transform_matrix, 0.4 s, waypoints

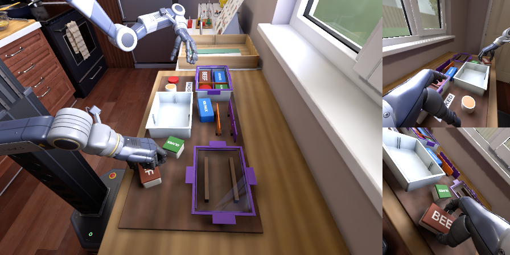R 372 -145 52, 0 0 -100, 93 37 0, 53, tips 15 13 124, 23 81 125, 6 82 125, -10 40 65, -21 39 59. L 442 357 146, -26 -55 -79, -75 63 -20, 96, tips 15 12 123, 21 -106 124, 4 -106 125, -13 -107 122, -28 -104 102. Base. Camera 529 -445 513, -4 70 -71, 100 3 -3
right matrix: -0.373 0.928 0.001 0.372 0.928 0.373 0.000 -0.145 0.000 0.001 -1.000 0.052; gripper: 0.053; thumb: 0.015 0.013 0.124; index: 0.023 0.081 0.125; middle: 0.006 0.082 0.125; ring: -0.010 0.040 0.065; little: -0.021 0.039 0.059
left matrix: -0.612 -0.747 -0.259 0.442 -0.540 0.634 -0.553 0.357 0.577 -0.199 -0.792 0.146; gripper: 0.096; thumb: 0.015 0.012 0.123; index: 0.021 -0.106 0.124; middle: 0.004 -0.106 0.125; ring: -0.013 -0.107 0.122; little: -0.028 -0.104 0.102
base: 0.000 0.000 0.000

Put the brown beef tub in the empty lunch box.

right matrix: -0.373 0.928 0.002 0.373 0.928 0.373 0.000 -0.145 0.000 0.002 -1.000 0.087; gripper: 0.036; thumb: 0.016 0.030 0.122; index: 0.023 0.071 0.124; middle: 0.006 0.072 0.123; ring: -0.010 0.040 0.061; little: -0.020 0.039 0.055
left matrix: -0.625 -0.731 -0.274 0.442 -0.524 0.653 -0.547 0.357 0.578 -0.199 -0.791 0.146
